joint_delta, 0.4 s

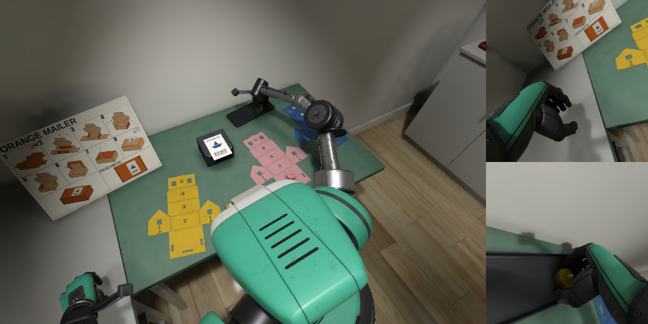R joints -34 133 23 59 94 -50 60, 676 -587 20, -5 -9 -100, 63 -78 4, 51, tips 14 14 124, 21 79 125, 4 80 126, -13 80 122, -27 82 109. L joints 67 115 -35 135 92 -46 29, 477 328 106, 13 -2 -99, -98 14 -13, 30, tips 15 -25 124, 21 -69 125, 4 -69 125, -12 -70 122, -28 -72 109. Torso joints 86. Base. Camera 91 170 861, 40 -44 -80, -75 -66 -2

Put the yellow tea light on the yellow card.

R505500499502499497500471t501517500i500485500m500487500r500487500l500484500 L501500500500501500500499t500500500i500500500m500500500r500500500l500500500 B500500500
